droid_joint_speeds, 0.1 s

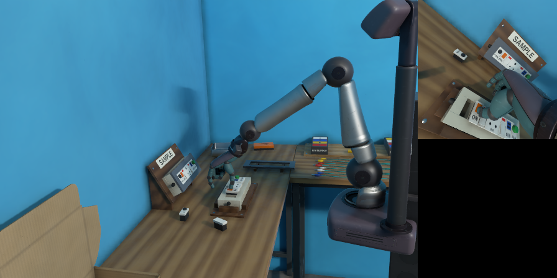R joints -5 15 12 109 -11 19 10, 536 142 879, 0 0 -100, 97 25 0, 36, tips 15 11 124, 15 81 125, 6 43 74, -10 40 65, -22 40 58. Torso joints 529. Base. Camera -152 1365 1465, 49 -83 -28, -87 -49 -7

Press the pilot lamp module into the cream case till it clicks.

[-0.06, 0.07, -0.06, 0.03, -0.06, -0.10, 0.07, 0.63, 0.000, 0.000, 0.000, 0.000, 0.000, 0.000, 0.000, 0.000, 0.000, 0.000, 0.000, 0.000, 0.000, 0.000, 0.000, -0.001, 0.000, 0.000, 0.00]
